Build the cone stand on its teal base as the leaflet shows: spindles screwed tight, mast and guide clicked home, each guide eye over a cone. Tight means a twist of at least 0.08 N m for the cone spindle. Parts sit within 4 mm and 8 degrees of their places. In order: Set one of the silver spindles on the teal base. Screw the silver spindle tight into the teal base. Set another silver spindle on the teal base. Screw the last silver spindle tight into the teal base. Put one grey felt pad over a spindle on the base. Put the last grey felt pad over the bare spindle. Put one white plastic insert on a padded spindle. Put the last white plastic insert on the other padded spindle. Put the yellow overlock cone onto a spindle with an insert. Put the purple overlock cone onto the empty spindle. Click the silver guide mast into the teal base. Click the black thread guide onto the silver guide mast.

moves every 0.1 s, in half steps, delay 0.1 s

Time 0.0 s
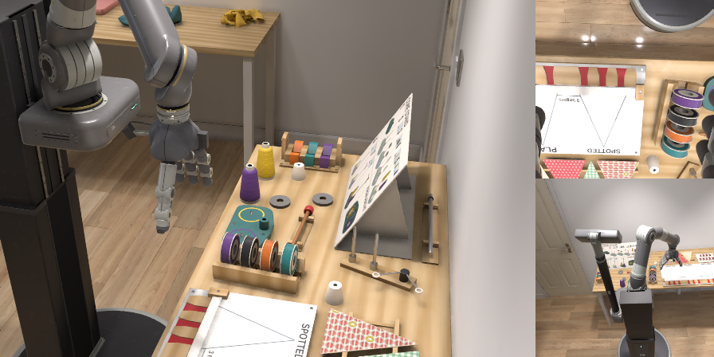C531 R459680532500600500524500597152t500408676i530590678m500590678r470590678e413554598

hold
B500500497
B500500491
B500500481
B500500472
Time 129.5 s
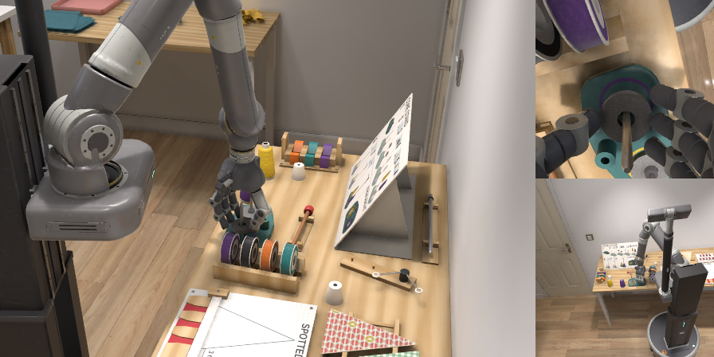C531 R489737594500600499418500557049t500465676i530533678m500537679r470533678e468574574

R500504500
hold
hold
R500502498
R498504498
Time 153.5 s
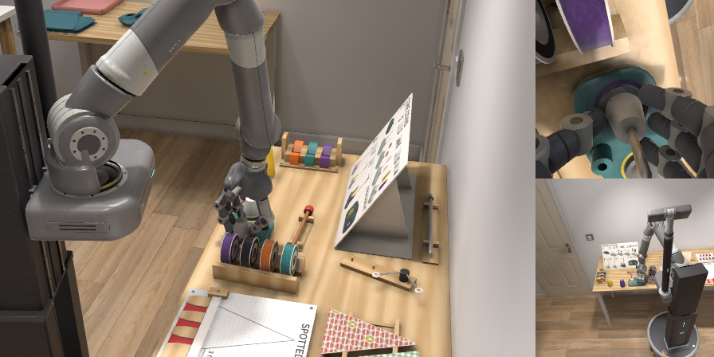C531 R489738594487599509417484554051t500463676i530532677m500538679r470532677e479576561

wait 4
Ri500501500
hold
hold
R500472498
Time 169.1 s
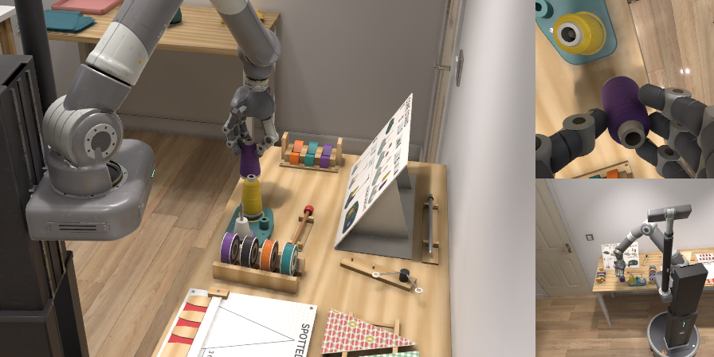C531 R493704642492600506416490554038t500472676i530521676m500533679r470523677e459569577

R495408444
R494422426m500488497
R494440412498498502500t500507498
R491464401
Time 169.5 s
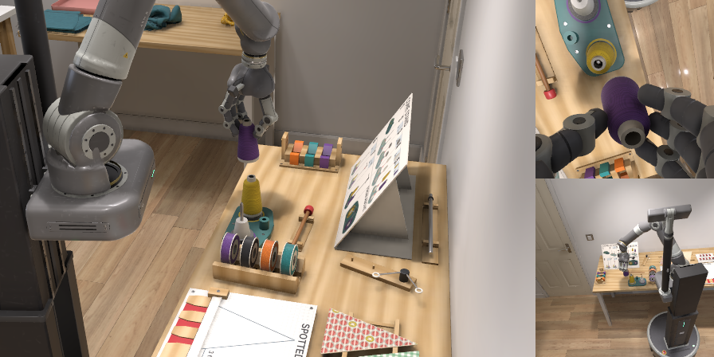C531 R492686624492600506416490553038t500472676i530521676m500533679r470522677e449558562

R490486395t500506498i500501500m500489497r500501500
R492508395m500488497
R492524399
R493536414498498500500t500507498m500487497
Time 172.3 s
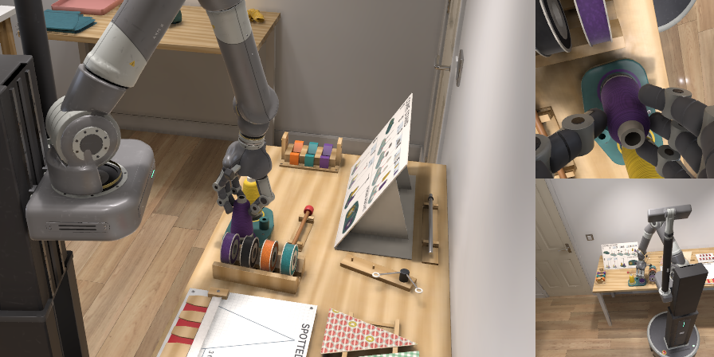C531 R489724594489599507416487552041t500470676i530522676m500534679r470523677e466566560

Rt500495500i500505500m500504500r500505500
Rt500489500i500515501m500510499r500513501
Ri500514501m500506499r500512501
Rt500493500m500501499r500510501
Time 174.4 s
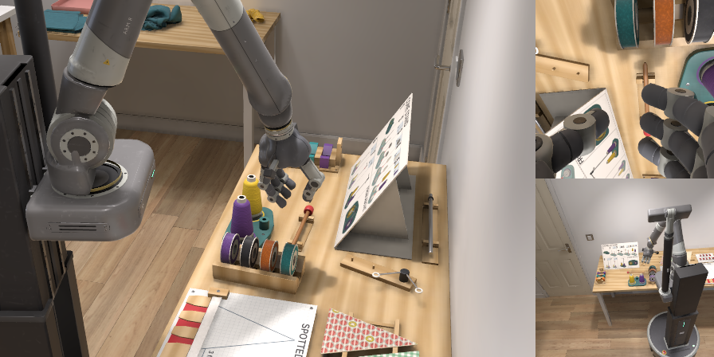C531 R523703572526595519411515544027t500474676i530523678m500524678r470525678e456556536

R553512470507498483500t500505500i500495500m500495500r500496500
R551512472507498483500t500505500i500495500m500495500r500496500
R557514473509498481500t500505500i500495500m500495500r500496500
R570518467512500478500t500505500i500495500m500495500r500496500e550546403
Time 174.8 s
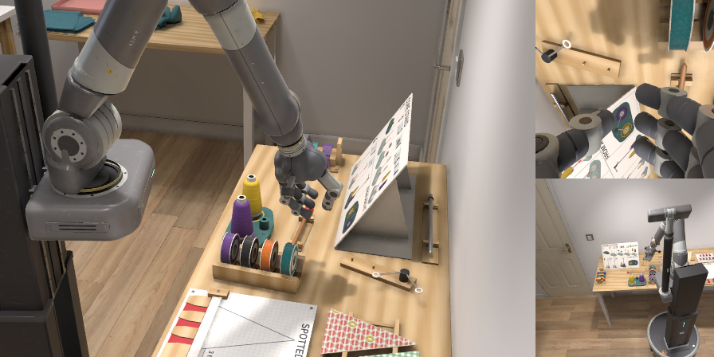C531 R535706566537590524413524543016t500479676i530517678m500518678r470520678e464561522

R583524463514500474500t500505500i500495500m500495500r500496500e554558401
R590528466516498474500t500505500i500495500m500495500r500496500e557570408
R591532474516500474500t500505500i500495500m500495500r500496500
R593536478516502474500t500505500i500494500m500495500r500496500
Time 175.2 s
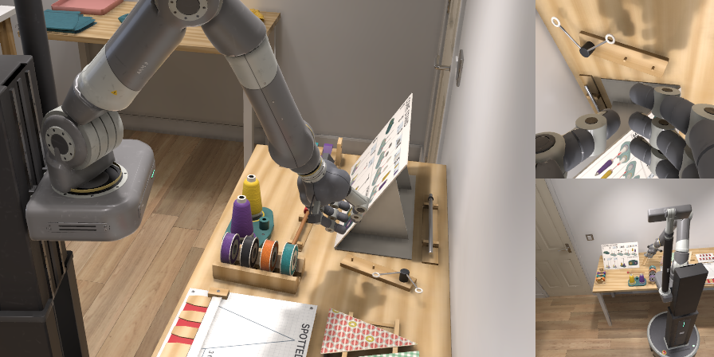C531 R554711558552578533418535546005t500485676i530512678m500513678r470516678e477575502

R594538485516502476500t500505500m500495500r500496500
R596538493515502480500t500505500m500496500r500496500
R592538505515502482500r500496500e545606444
R583536515513502484500r500496501
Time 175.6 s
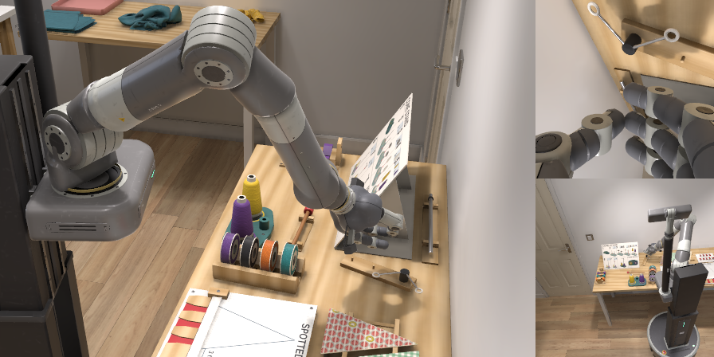C531 R578719556566563542426543552000t500489676i530507678m500509679r470511678e488597488

R572530521510502485500t500501499m500498499r500499500
R558526528509502491500t500504498i500498499m500496498
R546522532507500495500r500500499
R539518533505500495500
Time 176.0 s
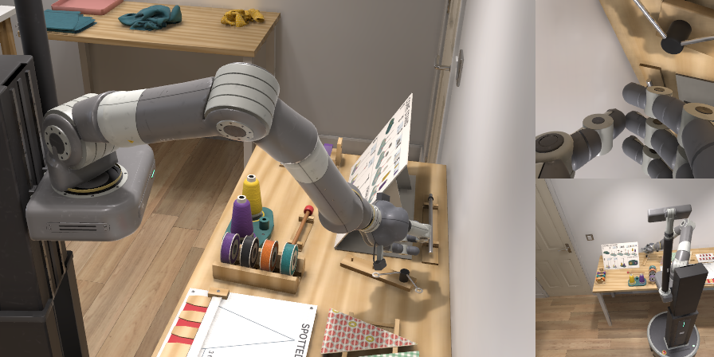C531 R591724560570556545430544556000t500489676i530506678m500509679r470509678e495612487

R537516534t500504499m500496499
R534516540502502498500e526530528
R530512539502502498500e522526528
R521510532500500498500
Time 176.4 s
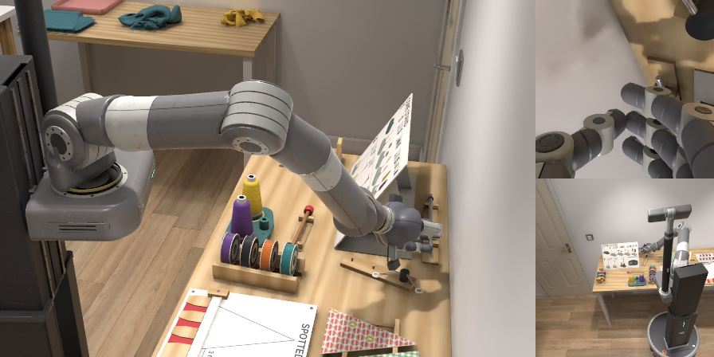C531 R600728569572553546431544557000t500490676i530505677m500510679r470509677e500619492

R516506525
R511504520
R508502515
R503502507
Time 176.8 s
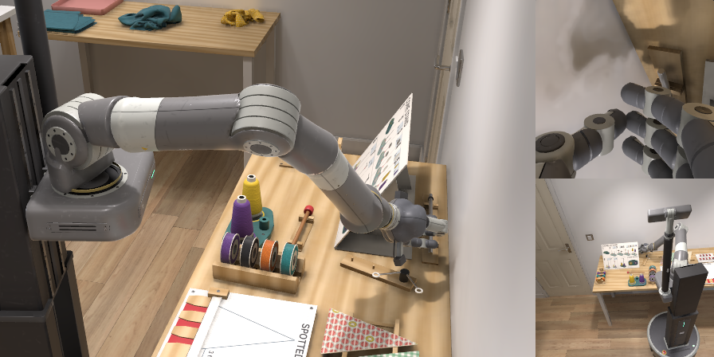C531 R603729574572552546431545557000t500490676i530505677m500510679r470509677e503621497

hold
R500500500t500503498
Rm500496498
hold
R504504503
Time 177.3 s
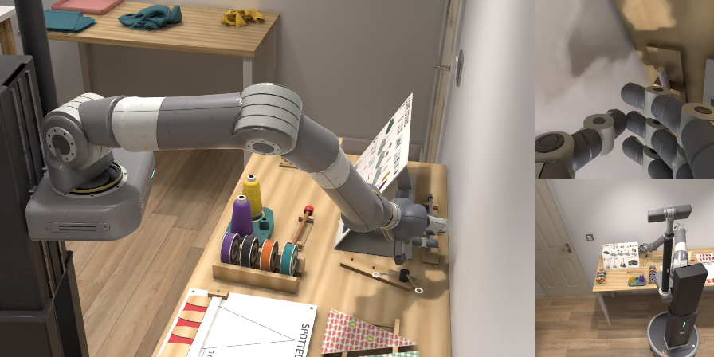C531 R603729574572552546431545557000t500490676i530505677m500510679r470509677e503621497

R510518516500496500500m500497499
R515528531500492500500
R516528541498490500500t500502499
R514524541498490500500
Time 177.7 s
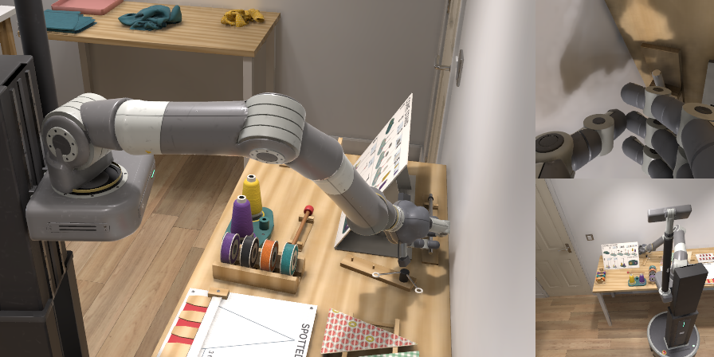C531 R606735582569553550428546552000t500490676i530505677m500510679r470509677e506628500

R509518534
R505514521500498500500
R503512509
R500512500
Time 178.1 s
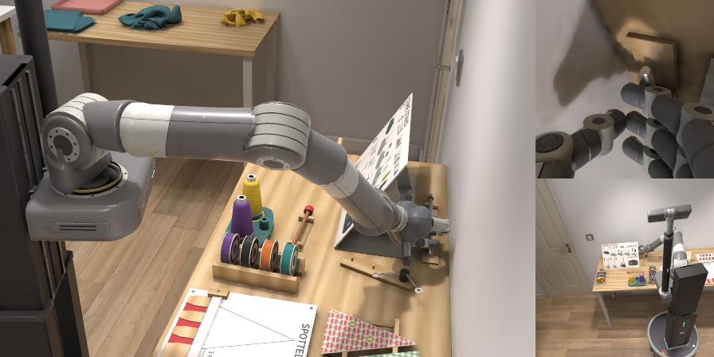C531 R608738586568553551427546551000t500490676i530504677m500510679r470509677e507632503

hold
hold
hold
hold
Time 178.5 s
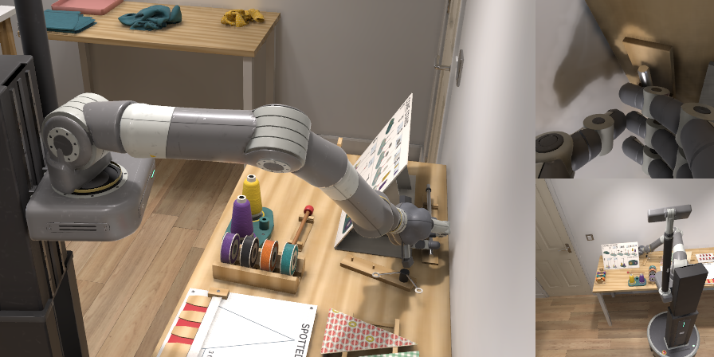C531 R607738585568553551427546551000t500490676i530503677m500510679r470509677e507633503

hold
hold
hold
hold
R500504500
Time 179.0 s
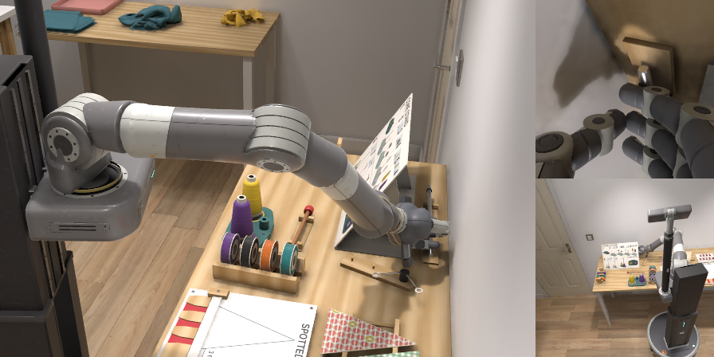C531 R607738585568553551427546551000t500490676i530503677m500510679r470509677e507633503

R500504498
R498504489i500502501
R495504479
R492502474m500497499
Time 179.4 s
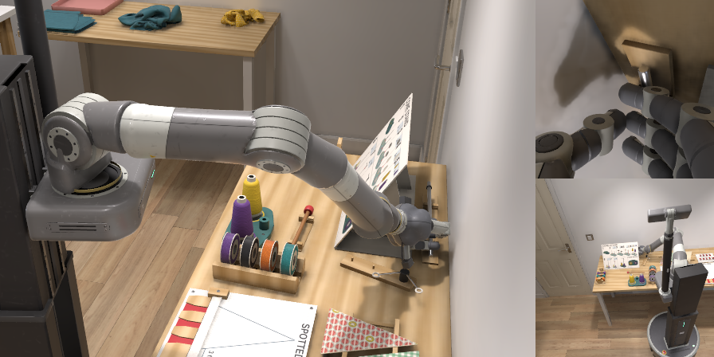C531 R607739583568553550427546551000t500490676i530503677m500510679r470509677e507633501

R492502474
R494502475
R494504477
R494504477
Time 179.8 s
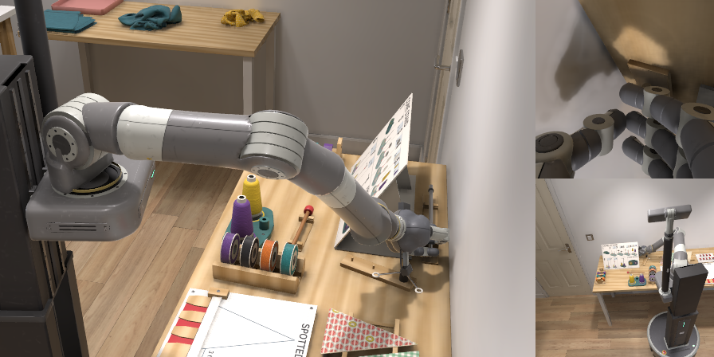C531 R605740578568553550427546551000t500490676i530504677m500510679r470509677e505634497

R493502479
R496500487
hold
R500500500
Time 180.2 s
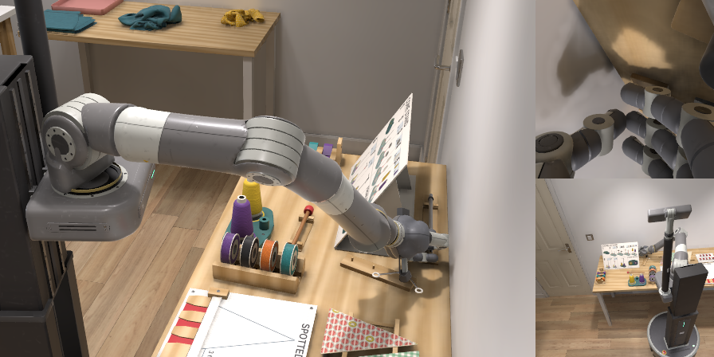C531 R604740574568553551427546551000t500490676i530505677m500510679r470509677e504634494

hold
R500496502
R504484511
R508472524
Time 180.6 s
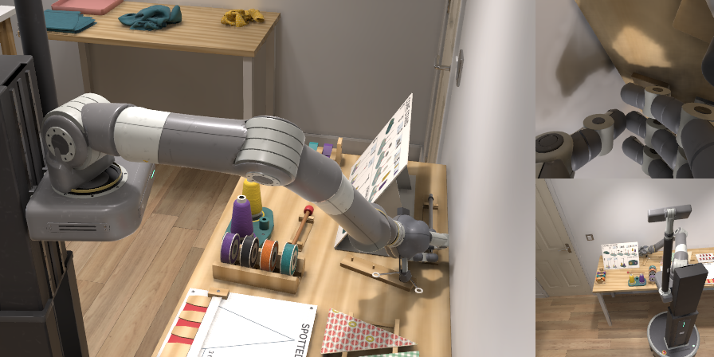C531 R605739575568553551427546551000t500490676i530505677m500510679r470509677e504633495

R510478536
R510494540
R507504530
R504508515
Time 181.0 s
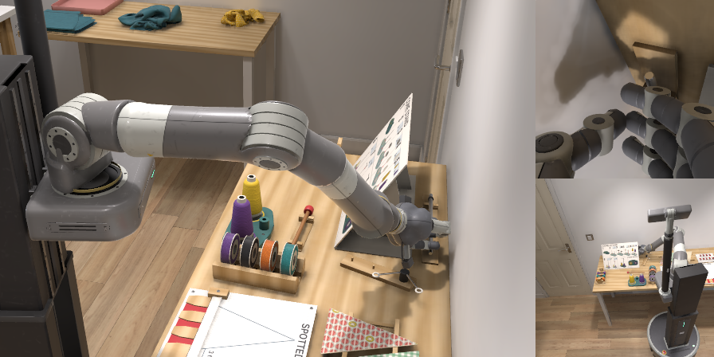C531 R607736583568553551427546551000t500490676i530505677m500510679r470509677e507630502

R501510504
R500510502
R500508502
Re501510496
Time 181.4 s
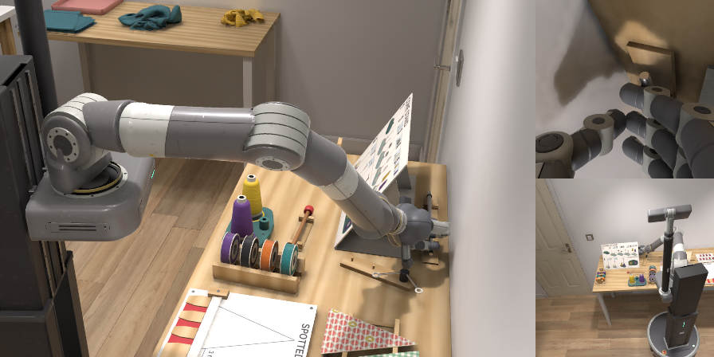C531 R607738584568553551427546551000t500490676i530503677m500510679r470509677e507632503

R498502500
R496500499
R496500501
R496502501
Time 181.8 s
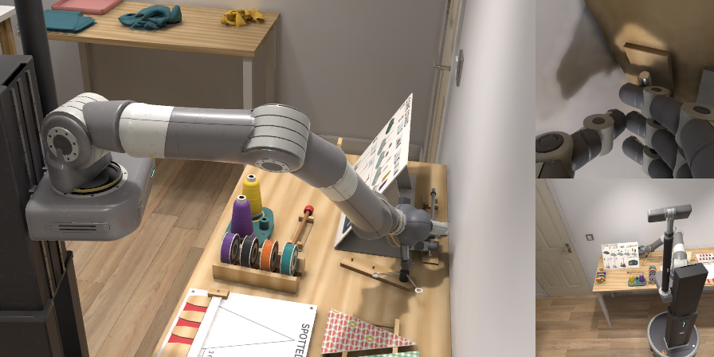C531 R606738584568553551427546551000t500490676i530503677m500510679r470509677e507632502

R494502501
R494500501
R498500502
Rm500498499
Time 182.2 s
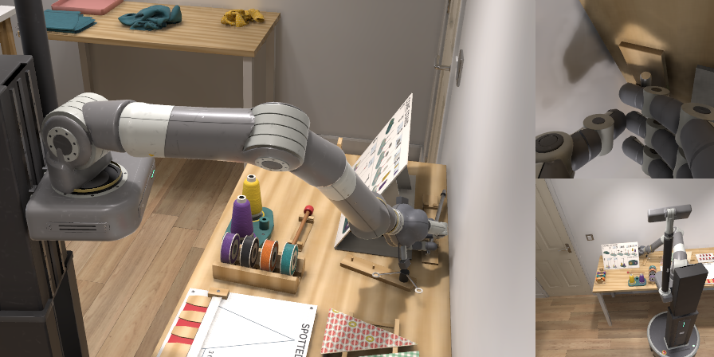C531 R605738584568553551427546551000t500490676i530503677m500510679r470509677e507631502

hold
hold
R500496500
R500494500m500497499
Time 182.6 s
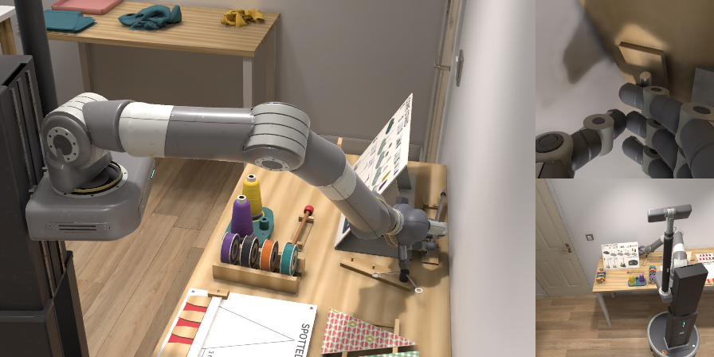C531 R605738584568553551427546551000t500490676i530503677m500510679r470509677e507631502

R500494500
R500496500
R500496500
R500494500
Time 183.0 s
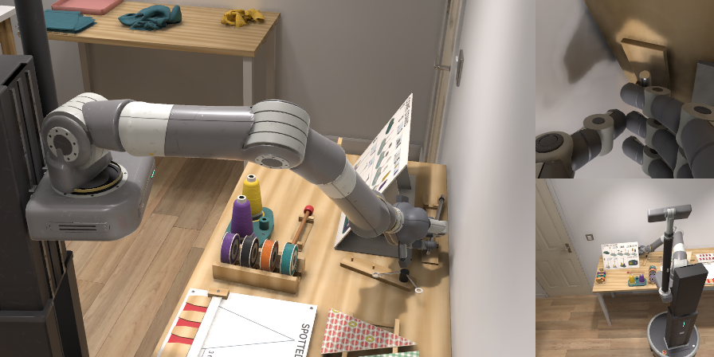C531 R605737584568553551427546551000t500490676i530505677m500510679r470509677e507630502

R500494500
R498494498t500502499
R494486487t500498499i500504500m500500499r500502500
R490478474t500492500i500509501m500506500r500506501
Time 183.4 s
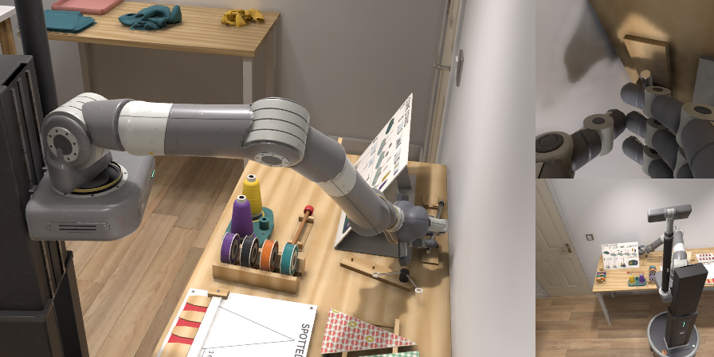C531 R604735582568553550427546551000t500489675i530506677m500510678r470510677e506628501

R478472458500504502500t500488500i500513501m500510500r500509501
R466470446499510506500
R455468440498522514500t500494500e475412504
R450464433499534520500m500502500e473390532
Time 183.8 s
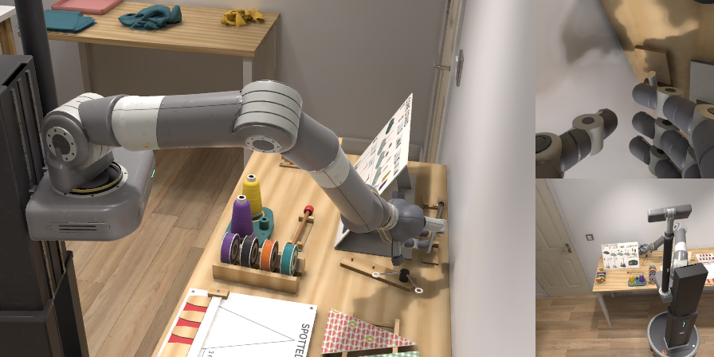C531 R598729572570557544430542557017t500479676i530517678m500519679r470518678e501615498

R451464438500540524500e471386556
R456466442502542527500
R462470447504544527500
R467472452506546525500t500501500m500499499
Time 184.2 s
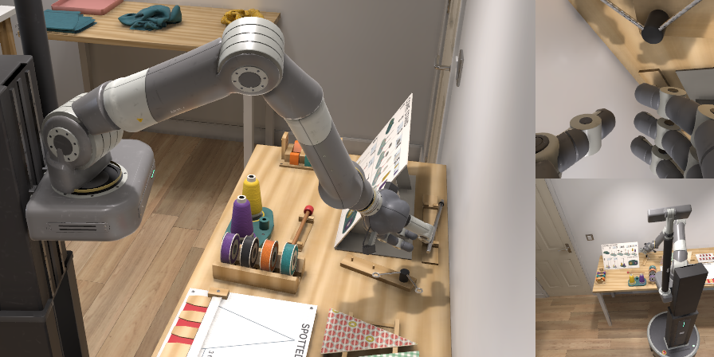C531 R587721556568570521447527580018t500478676i530518679m500520679r470518678e494592510

R470472457508548526500
R472474459508550526500m500499500
R478476462510548524500
R481478467513548522500e471462593
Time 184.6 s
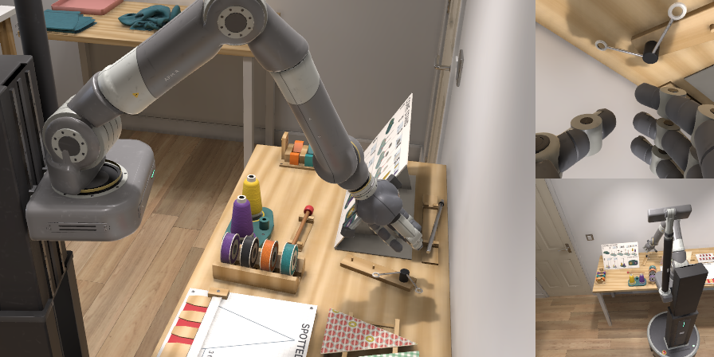C531 R581716547559581505475512596016t500479675i530518679m500519678r470518678e487579527

R487480470511544518500
R493484479510536514500
R495486483510532514500
R497486481512536514500e485508607
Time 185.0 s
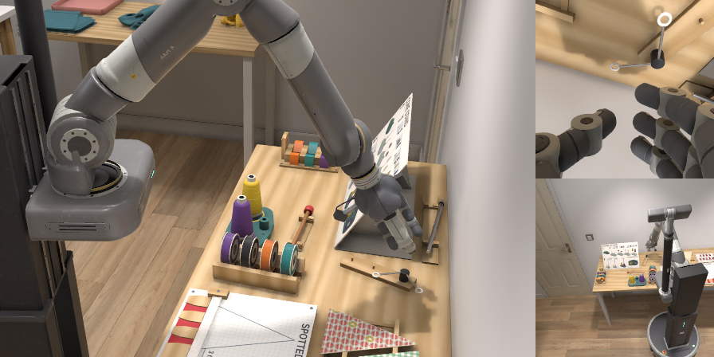C531 R578713542550586498499503600016t500479675i530518679m500518678r470518678e483576547

R497482479516544515500e490514590
R498482473520552517500e496522576
R502484474521556520500e504530561
R506486475523558520500e513534543
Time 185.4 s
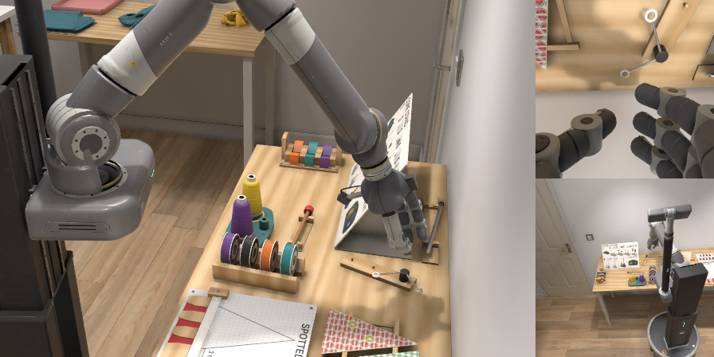C531 R578709536536593495542489590016t500479675i530518679m500518678r470518678e482580563

R510490477526560516500e521536524
R513494482528562515500e525534508
R516500486530562513500e529534496
R517506495533562509500e530530489
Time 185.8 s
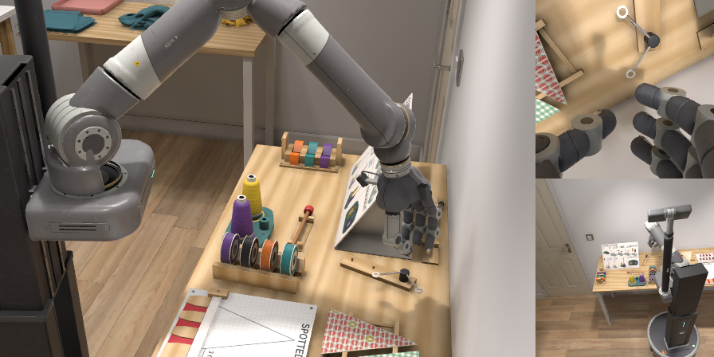C531 R581708533525597502580479557016t500479675i530518679m500518678r470518678e487587566

R516514503536562506500e527526486
R517520511536562504500
R519530519536562500500
R521540532535562495500
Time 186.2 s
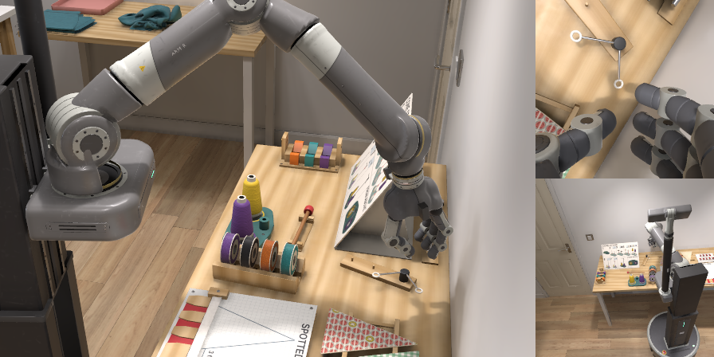C531 R585713537527595517596471506016t500479675i530518679m500518678r470518678e492593563

R521554546533560493500
R523560556532554491500e514530514
R521558556522538491500
R518552553511522494500
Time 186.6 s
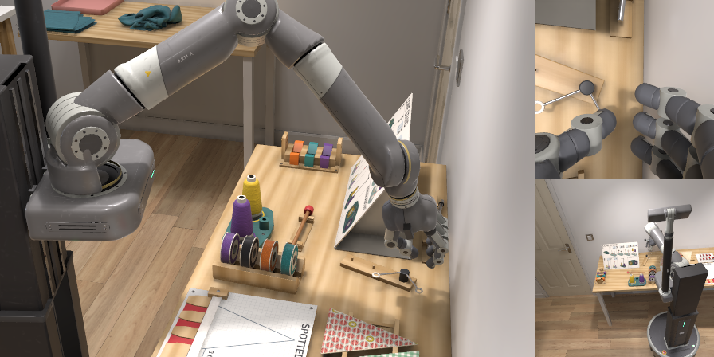C531 R591726549539589524589470467016t500479675i530518679m500518678r470518678e496600565

R516546549505510497500
R515542547502504498500
R515538545
R515536545
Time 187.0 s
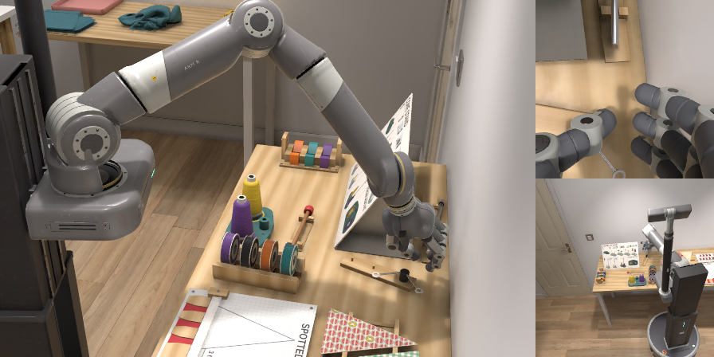C531 R594734557540588524588470463016t500479675i530518679m500518678r470518678e498607570

R515534549
R515530547
R514522537
R510514528
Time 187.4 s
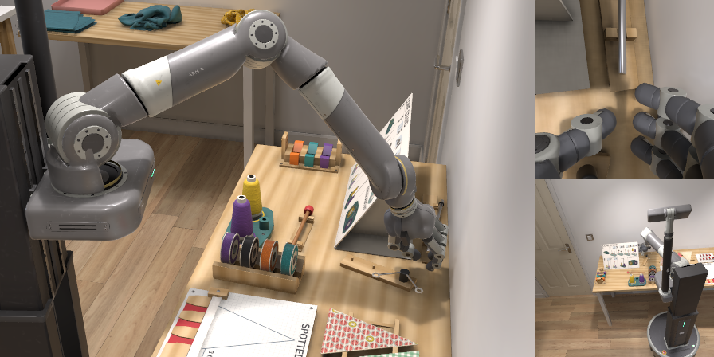C531 R597741567540589524588470463016t500479675i530518679m500518678r470518678e499614573

hold
hold
R500500500
R500500500
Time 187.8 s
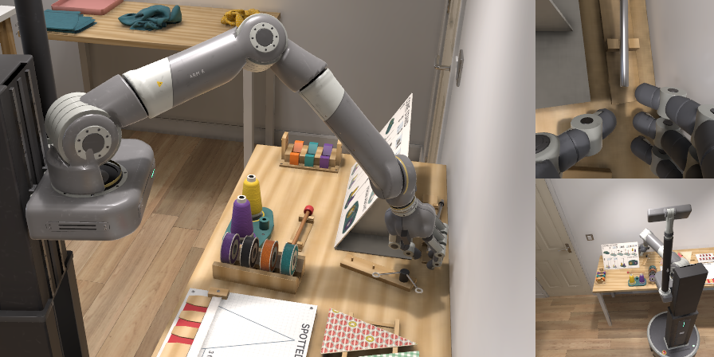C531 R598741569540588524588470463016t500479675i530518679m500518678r470518678e499615574

R501500504
R508502515498498498500e498512512
R512506526494496497500e495518521
R515508531495494495500e495518519
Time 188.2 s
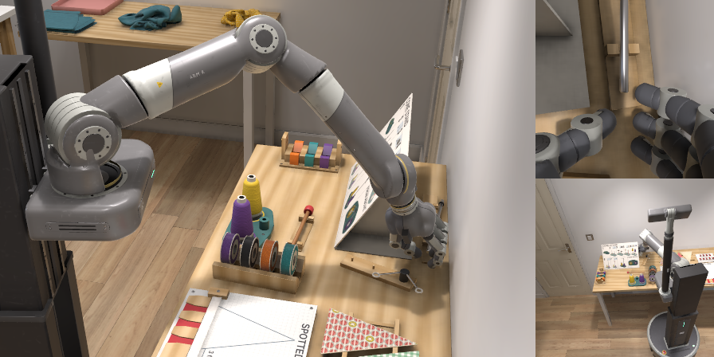C531 R599742572541588523588468465016t500479675i530518679m500518678r470518678e498617577

R516510529495494495500
R512512524494496497500
R511510522496498497500
R505508517
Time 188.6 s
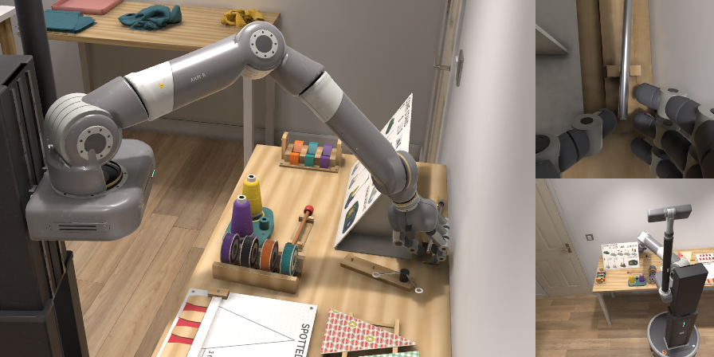C531 R602744578542588521588465469016t500479675i530518679m500518678r470518678e498621580

R503506509
hold
hold
Ri500497500m500498500r500497500
Rt500504501i500495500m500495500r500495500
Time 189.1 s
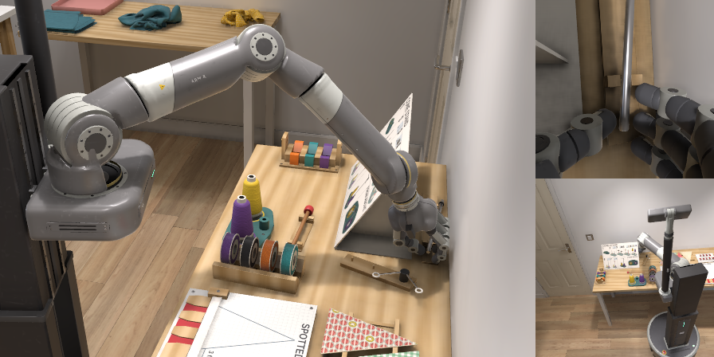C531 R602745579543588521588464469016t500479675i530518679m500518678r470518678e498622580

hold
Rt500505500
Rt500503499i500497499m500498499r500497499
Rt500506497i500496498m500496498r500495498
Rt500505498m500497499r500496499
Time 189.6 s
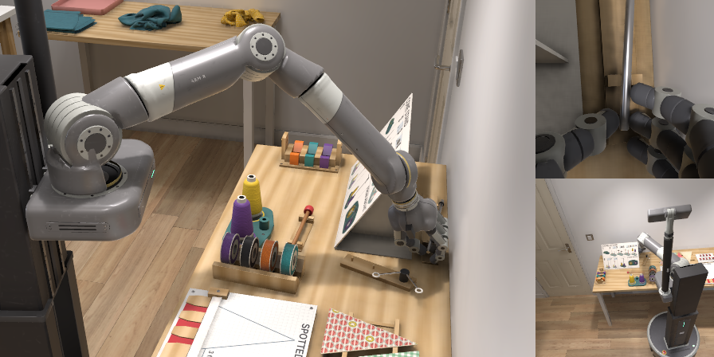C531 R602745579543588521588464469009t500482676i530513678m500514678r470514678e497622580

Ri500498499
Ri500499500m500497499
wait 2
R499500496
R497500491
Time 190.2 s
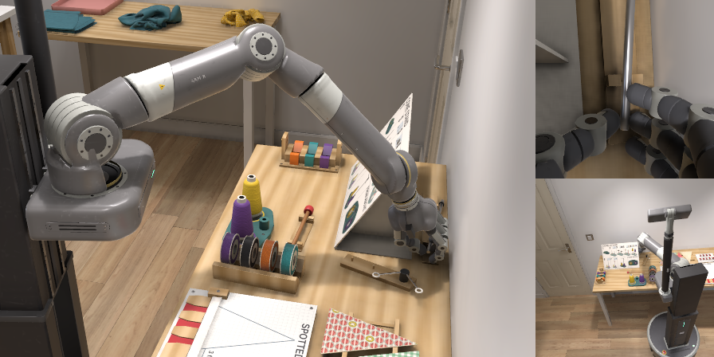C531 R602745579543588521588464470008t500483676i530510677m500514678r470512678e497622580

R494498489500502500500
R492498489500504500500t500503498
R492498487t500503499
R492500485
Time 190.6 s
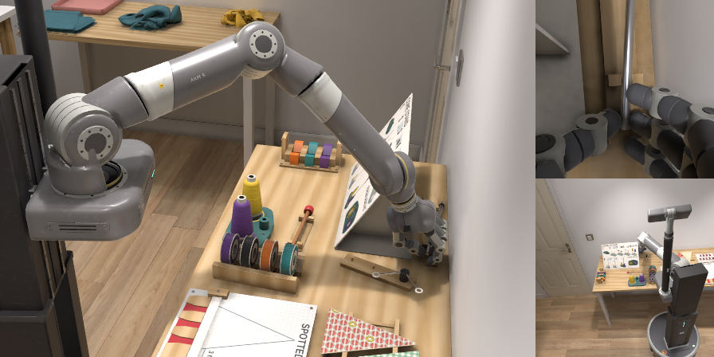C531 R601745576543588520588464468007t500484675i530510677m500514678r470511678e497620580

R493500481
R493500481502500502500m500496499
R493500481
R493502479501500504500
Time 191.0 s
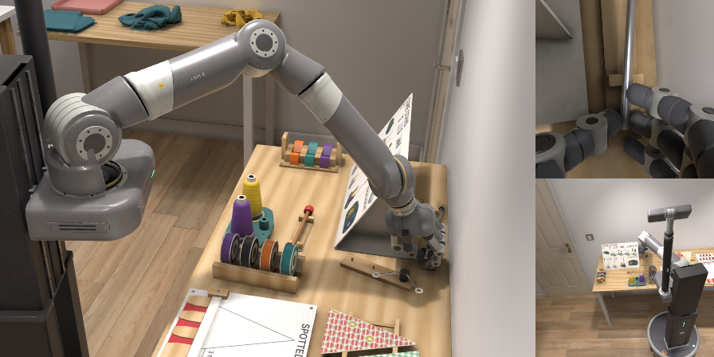C531 R599745572542588521588465468007t500484675i530510677m500515679r470511678e498619577

R494504475501498506500
R492504472503498507500t500502500m500497499
R493504470503498507500t500501500
R495502471501498504500i500501501
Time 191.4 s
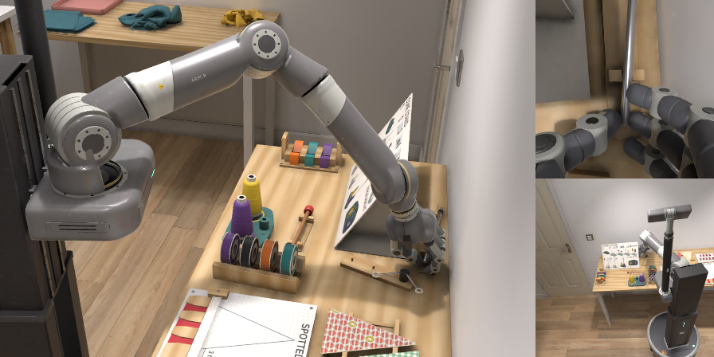C531 R598745567538590523590470468007t500484676i530510677m500514679r470510678e500618573

R496502473501498504500t500499500m500498499r500501500
R498500475502498502500
R499500480500498502500
R498498488
